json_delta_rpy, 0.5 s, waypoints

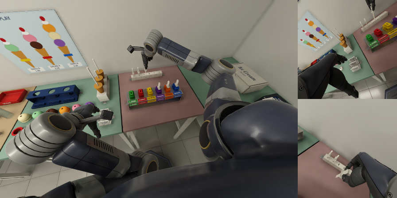R 634 -207 1007, 2 1 -100, 99 -14 2, 5, tips 15 30 124, 16 57 126, 7 44 65, -10 41 57, -22 41 52. L 327 117 1025, 0 0 -100, -100 0 0, 96, tips 15 12 123, 21 -106 124, 4 -106 125, -13 -107 122, -28 -104 102. Base. Camera 101 -28 1421, 54 -20 -82, -36 -93 0

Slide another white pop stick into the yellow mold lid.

{"right": {"position": {"x": -124.7, "y": 19.7, "z": 36.1}, "rotation": {"roll": 1.3, "pitch": 0.1, "yaw": -0.5}, "grip": 0.00, "thumb": {"thumb_x": 0.9, "thumb_y": 10.1, "thumb_z": -2.7}, "index": {"index_x": 1.7, "index_y": -9.9, "index_z": -3.6}, "middle": {"middle_x": 0.0, "middle_y": 1.0, "middle_z": -2.3}, "ring": {"ring_x": 0.0, "ring_y": 1.1, "ring_z": -1.2}, "little": {"little_x": 0.1, "little_y": 0.8, "little_z": -0.8}}, "left": {"position": {"x": 0.3, "y": 0.3, "z": 0.0}}}
